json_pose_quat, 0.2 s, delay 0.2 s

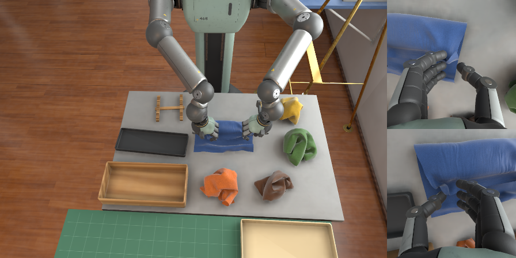R 621 -25 824, -20 16 -97, 5 99 16, 18, tips 0 -19 145, 23 17 146, 0 17 147, -23 17 147. L 617 164 829, -18 -16 -97, -1 99 -16, 19, tips 0 19 145, 23 -18 146, 0 -17 147, -23 -18 147. Base. Camera 1269 -16 1870, -54 -6 -84, -5 100 -4
{"right": {"position": [0.621, -0.025, 0.824], "rotation": [0.103, -0.019, -0.991, -0.081], "gripper": 0.018, "thumb": [0.000, -0.019, 0.145], "index": [0.023, 0.017, 0.146], "middle": [0.000, 0.017, 0.147], "ring": [-0.023, 0.017, 0.147]}, "left": {"position": [0.617, 0.164, 0.829], "rotation": [0.093, -0.001, -0.992, 0.081], "gripper": 0.019, "thumb": [0.000, 0.019, 0.145], "index": [0.023, -0.018, 0.146], "middle": [0.000, -0.017, 0.147], "ring": [-0.023, -0.018, 0.147]}, "base": [0.000, 0.000, 0.000]}

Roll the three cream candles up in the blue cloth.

{"right": {"position": [0.649, -0.034, 0.834], "rotation": [0.051, -0.011, -0.997, -0.048], "gripper": 0.024, "thumb": [0.000, -0.022, 0.145], "index": [0.023, 0.020, 0.146], "middle": [0.000, 0.021, 0.147], "ring": [-0.023, 0.020, 0.147]}, "left": {"position": [0.642, 0.167, 0.839], "rotation": [0.042, -0.007, -0.998, 0.044], "gripper": 0.023, "thumb": [0.000, 0.021, 0.145], "index": [0.023, -0.020, 0.146], "middle": [0.000, -0.019, 0.147], "ring": [-0.023, -0.020, 0.147]}}
